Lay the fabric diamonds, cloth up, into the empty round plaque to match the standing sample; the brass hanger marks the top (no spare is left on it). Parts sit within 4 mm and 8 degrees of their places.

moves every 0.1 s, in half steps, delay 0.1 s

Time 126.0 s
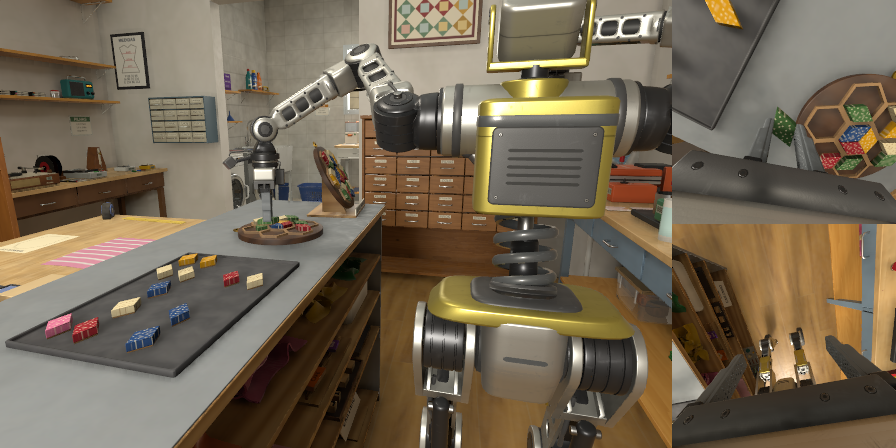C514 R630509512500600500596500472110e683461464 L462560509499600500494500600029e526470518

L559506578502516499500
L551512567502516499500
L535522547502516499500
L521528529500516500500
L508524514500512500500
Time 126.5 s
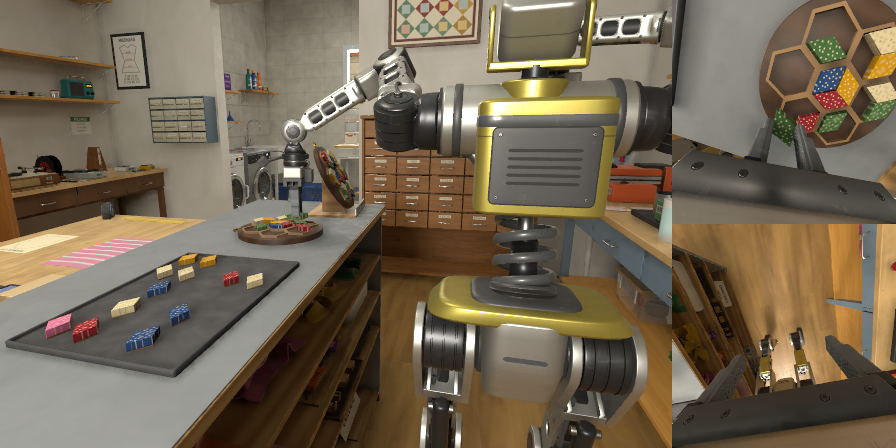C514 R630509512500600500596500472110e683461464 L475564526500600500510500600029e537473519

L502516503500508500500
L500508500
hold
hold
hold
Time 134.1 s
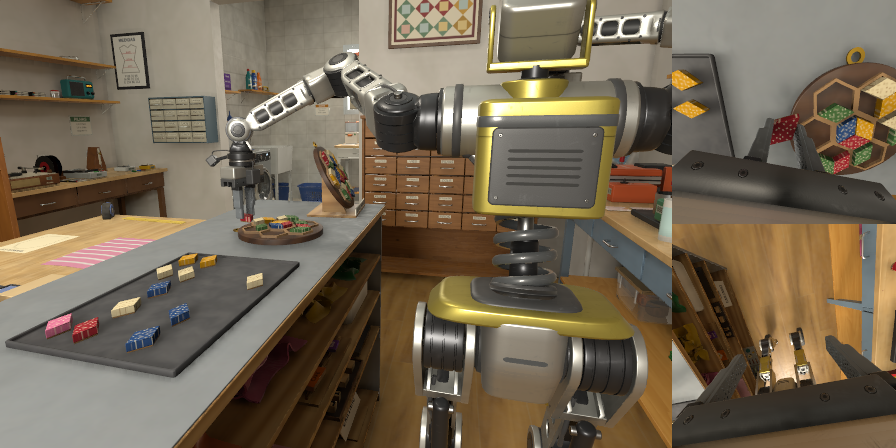C514 R630509512500600500596500472110e683462464 L441561519500600499543501590029e507477517

L491512579503468500500
L492520555500468500500
L496526534500470500500
L497524515501478502500
L498516504501486502500
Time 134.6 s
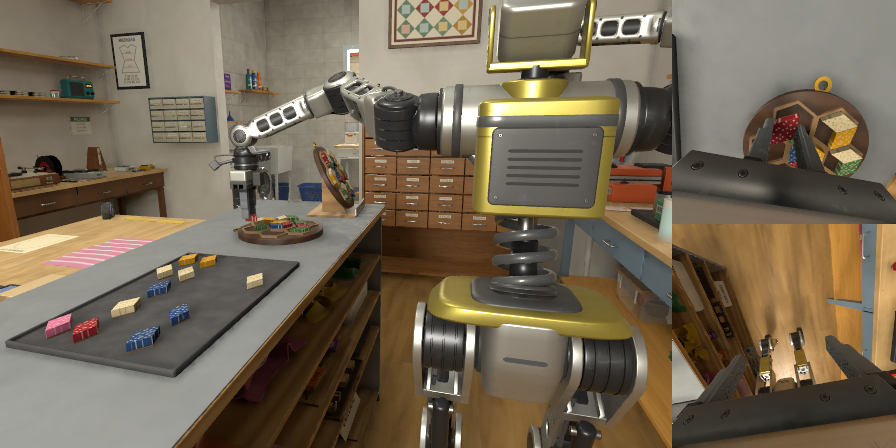C514 R630509512500600500596500472110e683462464 L440566532500600500518500598029e506485519

L499508498
hold
hold
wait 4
L498506501
L497514502
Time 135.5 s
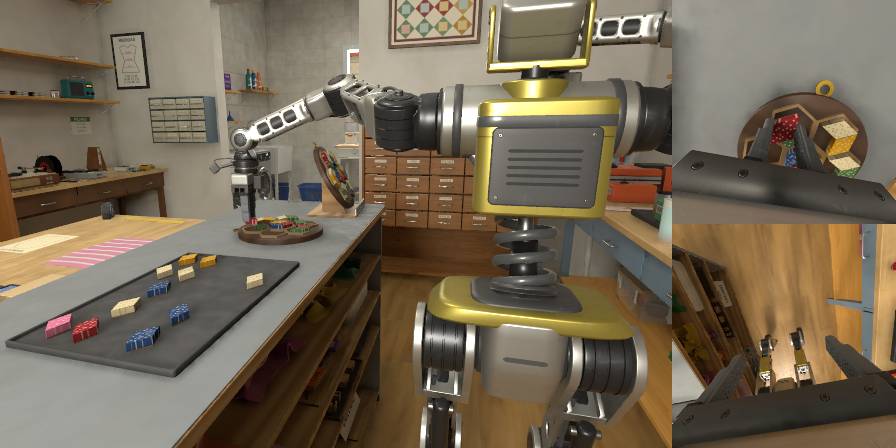C514 R630509512500600500596500472110e683462464 L440567532500600500515500599029e506486519

L498518501
L500516500
L503512500
L503508500
L503510500
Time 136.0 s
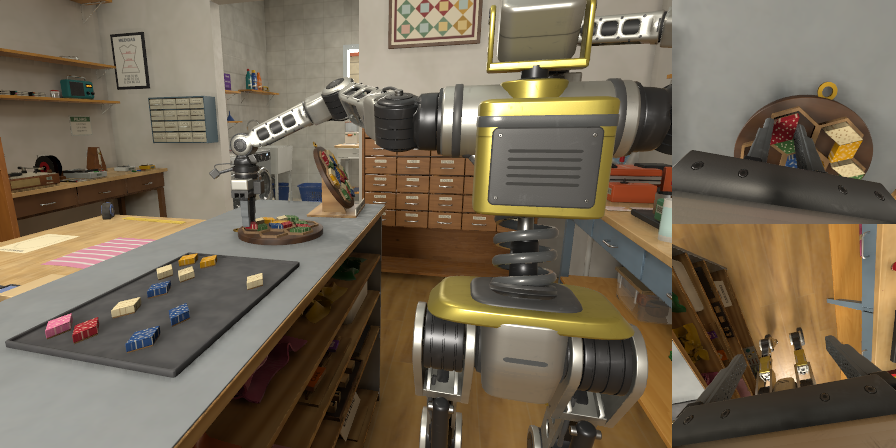C514 R630509512500600500596500472110e683462464 L440571532500600500515500599029e505488520

L500512500
L500510500
L500506500500500500510
L500502500500500500507
hold
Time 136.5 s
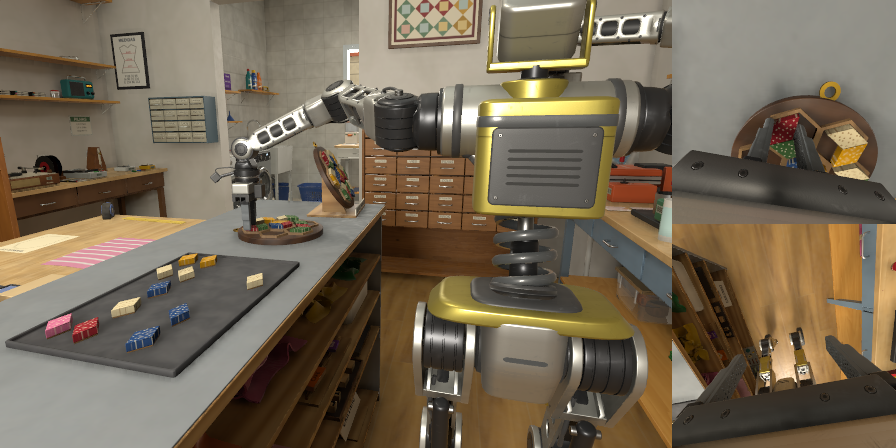C514 R630509512500600500596500472110e683462464 L440573533500600500515500599039e505489520

hold
hold
hold
L499482496500496500505
L497466487500492500500
L494464464500484500500
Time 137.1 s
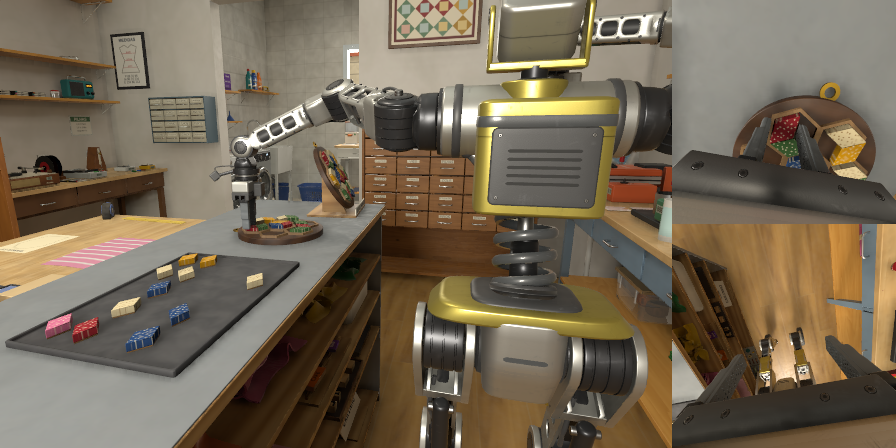C514 R630509512500600500596500472110e683462464 L439570531500600500512500599041e505487519

L490472439500476500500
L487480419502470499500
L483484408500470500500
L484488403499470498500
L484492403499470498500
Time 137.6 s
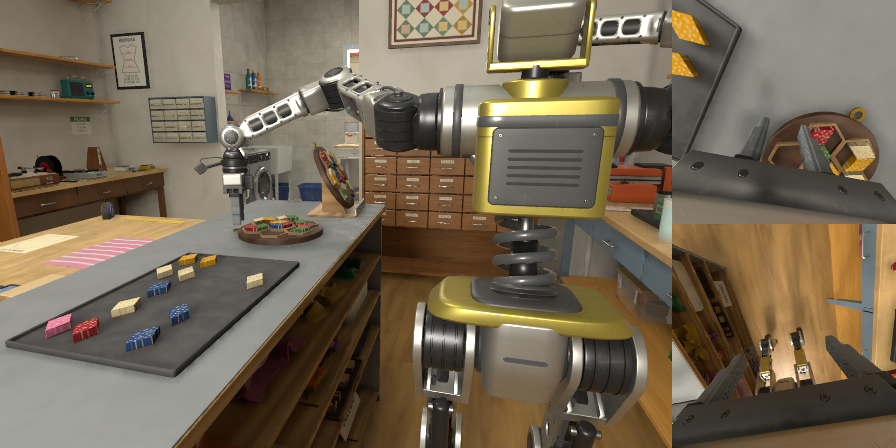C514 R630509512500600500596500472110e683462464 L436564510500600500487500599041e502481516

L484494403500470500500
L484494403500472500500
L484496403500472500500
L483500404498470501500
L484506413498470501500
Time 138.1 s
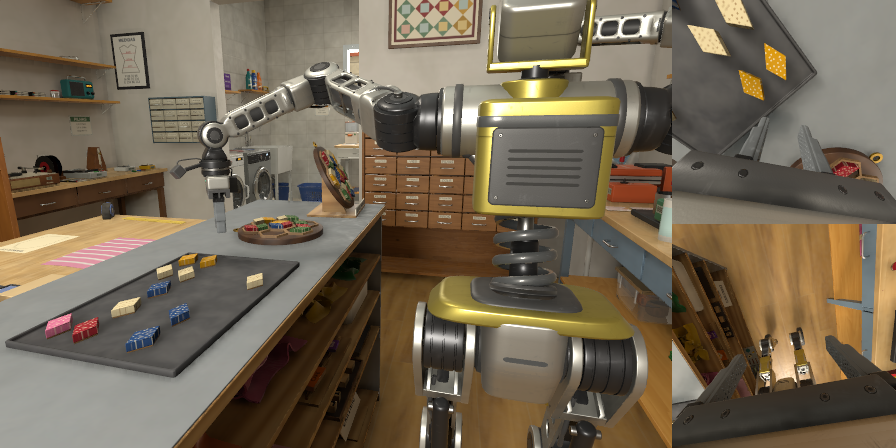C514 R630509512500600500596500472110e683462464 L431563484500600500460500592041e492480511

L487512429500472500500
L491520451499472498500
L495526471499472498500
L498522488500478500500
L499514496500488500500
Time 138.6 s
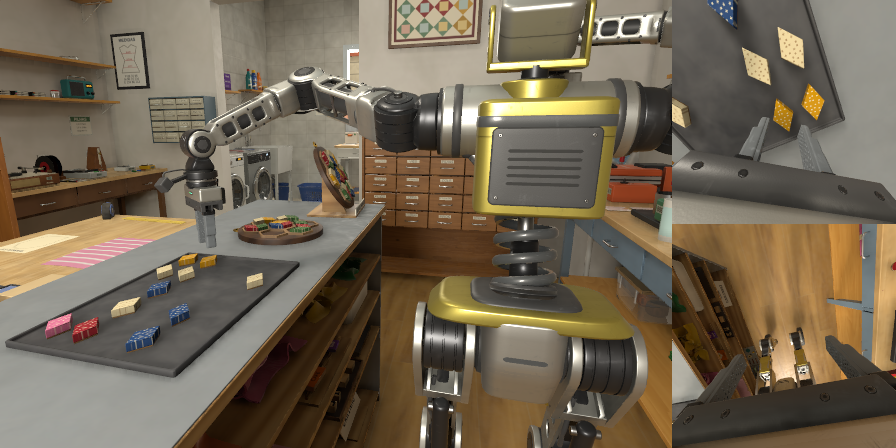C514 R630509512500600500596500472110e683462464 L429568472500600500439500579041e485483506

L500508500
L500502500498498501500
L500500500
hold
hold
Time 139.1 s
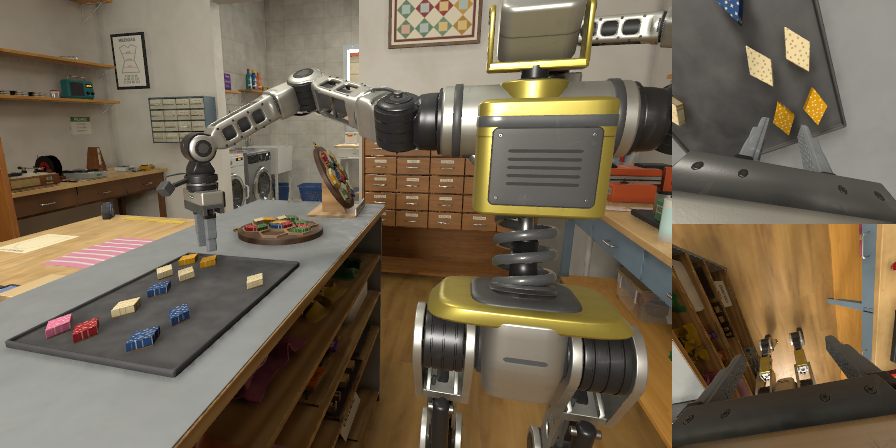C514 R630509512500600500596500472110e683462464 L429569472500600500437500578041e485484506

hold
L502516499
L500530497
L499534498
L500528500500500500493
L501516502
